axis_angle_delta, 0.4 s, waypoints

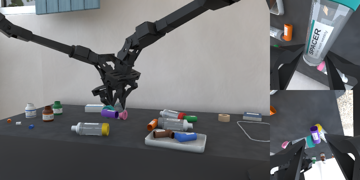R 330 -13 931, 18 34 -92, -95 31 -7, 45. L 455 20 880, 20 -34 -92, 17 94 -31, 41. Camera -369 -242 1060, 97 23 -12, 23 -97 1

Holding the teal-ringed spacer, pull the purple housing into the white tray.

right position: 0.5 1.0 -1.5; rotation: 0.20 -0.33 -0.92 1.3
left gripper: 3.1
